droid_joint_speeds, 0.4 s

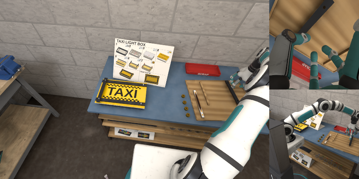R joints 35 57 56 1 66 -121, 651 -405 115, 3 -1 -100, 8 100 -1, 36, tips 0 -26 146, 113 -37 129, 16 21 146, -15 21 146, -112 -36 129. Torso joints 718. Base. Head 8 53. Camera 17 194 796, 59 8 -80, 14 -99 0

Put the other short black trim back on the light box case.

[0.13, 0.48, -0.87, 0.00, 0.41, -0.56, 0.77, 0.000, 0.000, 0.000, 0.000, 0.000, 0.000, 0.000, 0.000, 0.000, 0.000, 0.000, 0.000, 0.000, 0.000, 0.000, 0.000, 0.000, 0.000, 0.000, 0.00, 0.00]
